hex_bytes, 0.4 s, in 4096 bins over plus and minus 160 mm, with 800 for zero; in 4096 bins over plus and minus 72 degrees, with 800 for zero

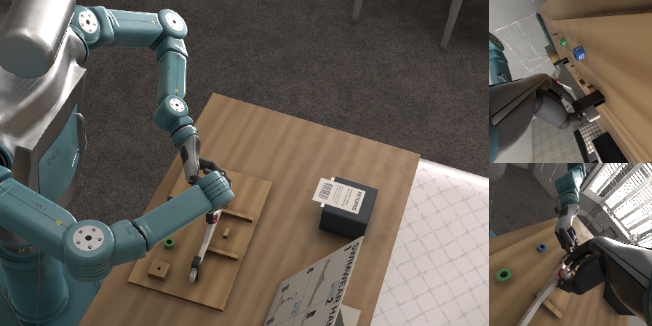R 19 1472 1163, -1 100 0, 18 0 98, 30, tips 15 24 124, 24 70 126, 6 70 125. L 46 1508 1275, 89 37 -26, 29 -1 96, 10, tips 19 -29 124, 18 -64 125, 6 -45 63. Base. Camera 1584, 5 74 67, 100 -6 0

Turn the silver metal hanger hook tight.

8048068048007FD38EAF7800800800800800800800800800800800800800800800FFF800800800800800800800800800800800800
